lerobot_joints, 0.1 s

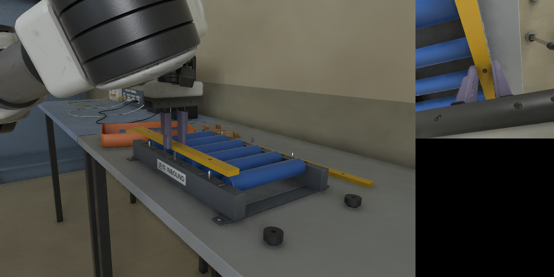R joints 68 103 -72 134 111 -94 -29, 563 11 888, 0 -1 -100, -99 -13 0, 22. Torso joints 505. Base. Camera 342 -560 1043, 45 86 -24, 89 -46 2
{"j1.pos": 67.9, "j2.pos": 102.6, "j3.pos": -72.0, "j4.pos": 134.0, "j5.pos": 111.4, "j6.pos": -94.0, "j7.pos": -28.8, "grip.pos": 20, "t1.pos": 505.1, "forward.pos": 0.0, "left.pos": 0.0, "turn_left.pos": 0.0}

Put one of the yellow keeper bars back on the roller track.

{"j1.pos": 67.7, "j2.pos": 102.3, "j3.pos": -72.6, "j4.pos": 134.2, "j5.pos": 110.8, "j6.pos": -93.7, "j7.pos": -28.7, "grip.pos": 10, "t1.pos": 505.1, "forward.pos": 0.0, "left.pos": 0.0, "turn_left.pos": 0.0}
